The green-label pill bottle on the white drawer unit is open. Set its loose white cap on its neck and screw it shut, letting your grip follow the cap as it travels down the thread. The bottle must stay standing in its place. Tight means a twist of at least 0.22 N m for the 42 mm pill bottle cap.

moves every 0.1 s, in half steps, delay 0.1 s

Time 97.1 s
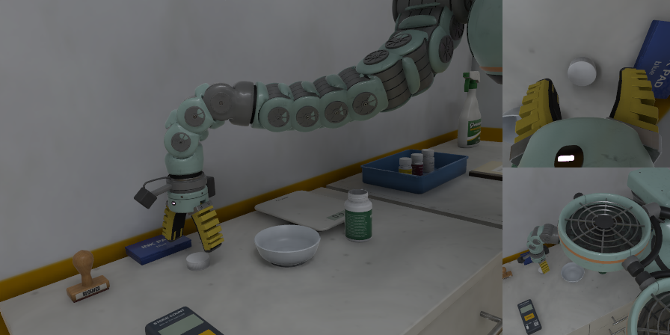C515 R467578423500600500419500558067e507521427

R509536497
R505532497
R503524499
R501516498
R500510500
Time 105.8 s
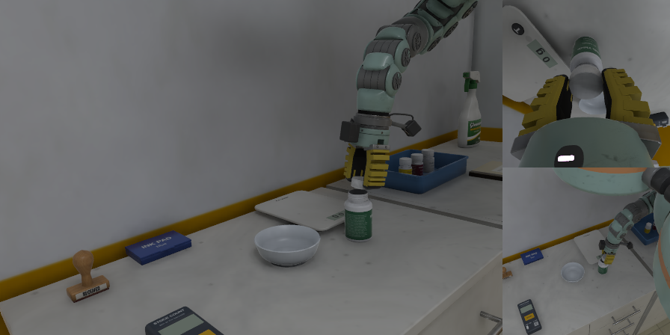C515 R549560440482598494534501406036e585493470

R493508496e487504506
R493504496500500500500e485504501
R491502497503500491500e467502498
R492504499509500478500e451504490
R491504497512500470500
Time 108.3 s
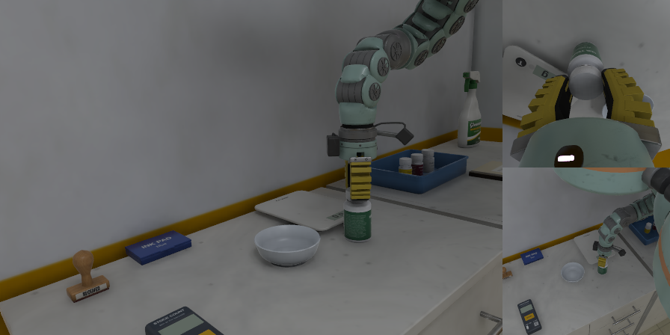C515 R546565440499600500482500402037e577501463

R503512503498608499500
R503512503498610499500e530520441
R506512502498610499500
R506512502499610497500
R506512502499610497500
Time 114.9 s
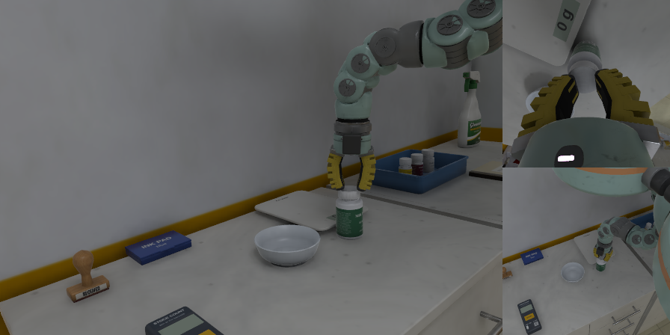C515 R544562443497600501597503476023e579499421

hold
R502500501
R499498502
R499494504499496497500
R497494503498488493500
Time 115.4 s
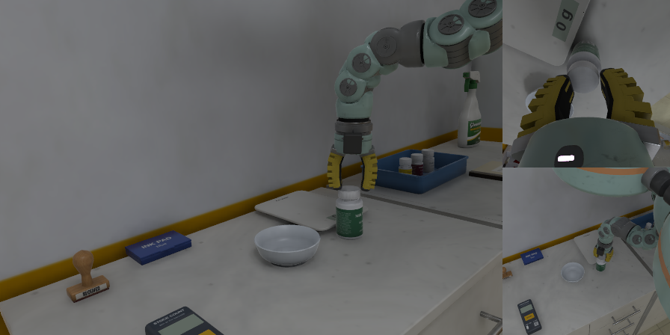C515 R544562443497600501597503476035e579499421

R497496503500470494489
R500498500499444496500
R503500499501428498500
R503500499500422500500
R501502498500430500500
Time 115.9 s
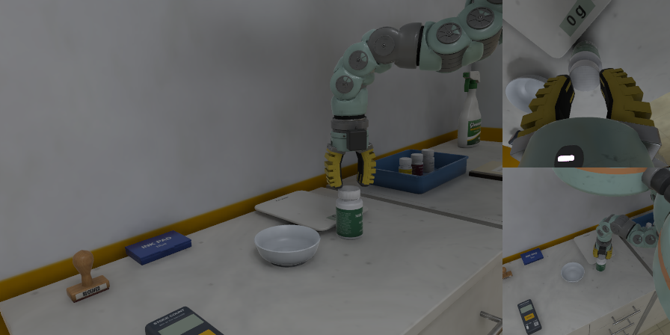C515 R543561443500600500599500512031e579502426

R500502500500442500500
R498500499500460500500
hold
hold
hold
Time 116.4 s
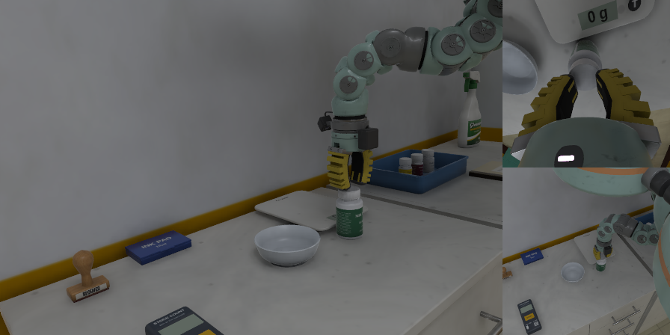C515 R544561443500600500584500554026e582504432

R497506501500500500500
R497512501
R503514499500506500500
R508514494500514500500
R511516491498526499497
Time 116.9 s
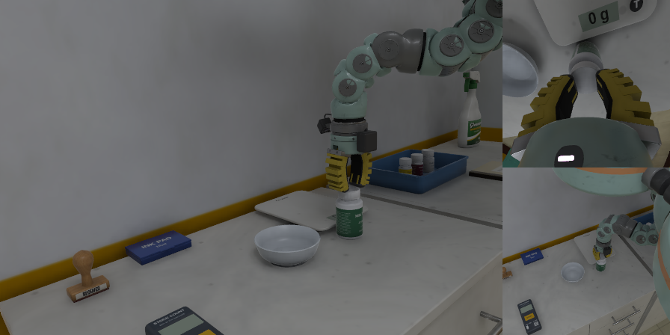C515 R543562443500600500586500552026e581504432

R515518488499536497500
R515518486499542497505
R515518486499544497500
R514518490499542497500e497498482
R511518493499538497500
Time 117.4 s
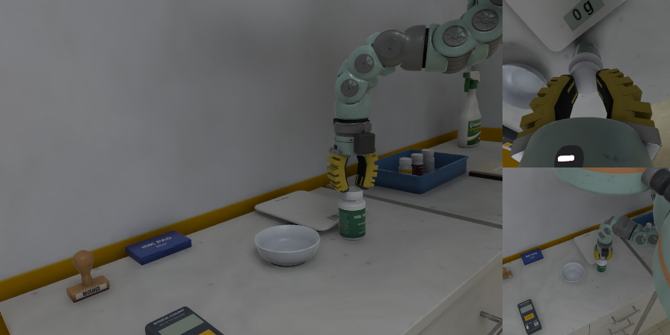C515 R544562442499600501598501520026e582502426

R508518494499524497500
hold
hold
hold
Re504510508
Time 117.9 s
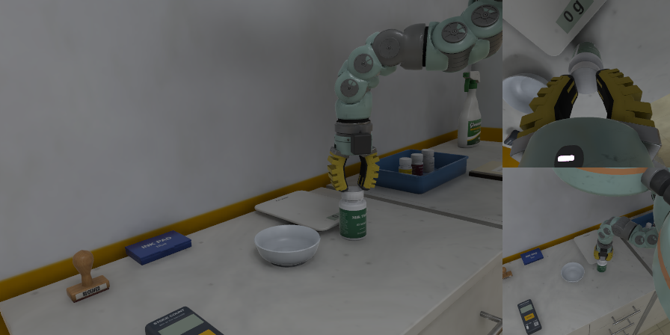C515 R545562442499600500600501507026e581501424

Re508512515
Re508514520
R508518494499504497500
R508520494499514497500e501508503
R509524492499526497500e498504493
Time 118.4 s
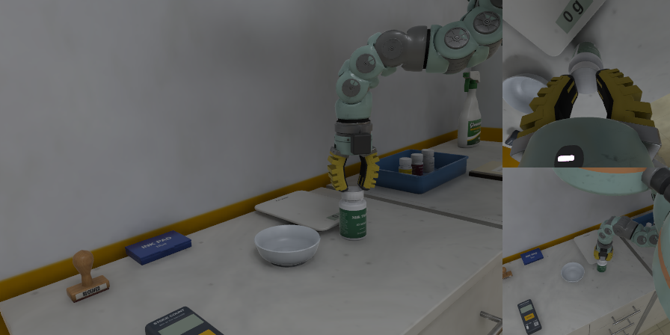C515 R545562442499600500600501505026e582502428

R509524492499534497500
R511526493499540497500
R513534494499546497500
R515540492499552496500
R505502497500496500500
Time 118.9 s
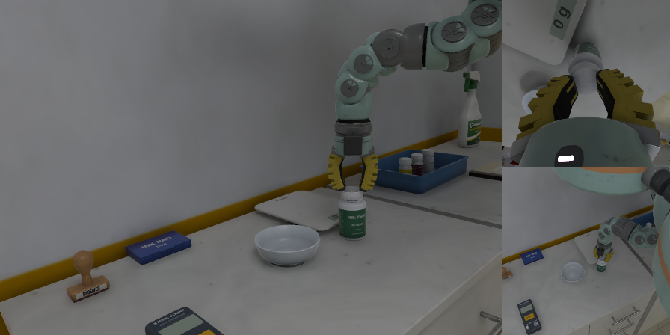C515 R544562442498600500597502477027e581501424

hold
R500506500500500500509
R500506500
hold
R501504498501500498540
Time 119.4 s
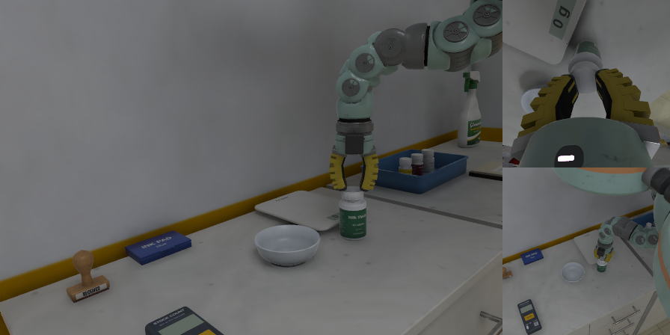C515 R545562442498600500597502478025e581501424

R501498498501500498540
R501488498500500500540
R494472500500500500540
R485458499500500500535
R469444498
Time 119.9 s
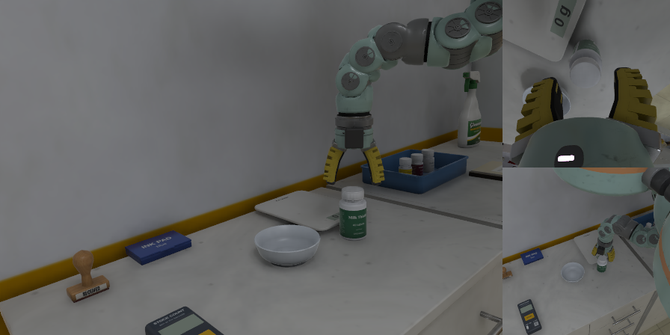C515 R544558441499600501598501478064e581500424

R463440496498500499500e459478491
R459448497e449476481
R465464497e456480481
R482482498e474488489
hold
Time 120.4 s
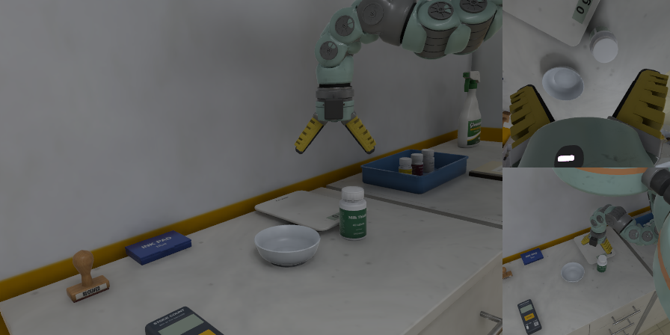C515 R535546441499600500598501478087e572495422

hold
hold
hold
hold
hold
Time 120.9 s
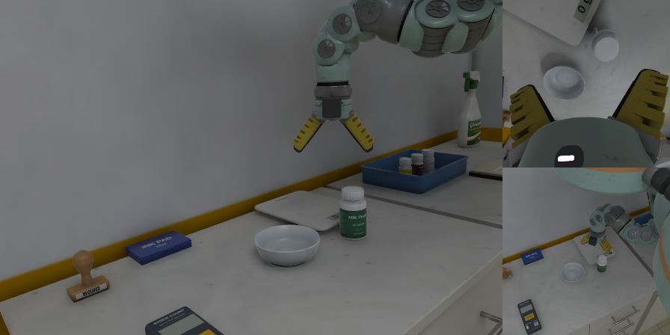C515 R535545441499600500598501478087e571494422

hold
hold
hold
hold
hold
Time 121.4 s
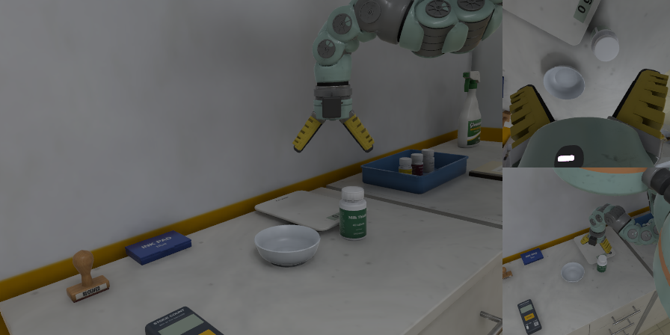C515 R535545441499600500598501478087e571494422

done
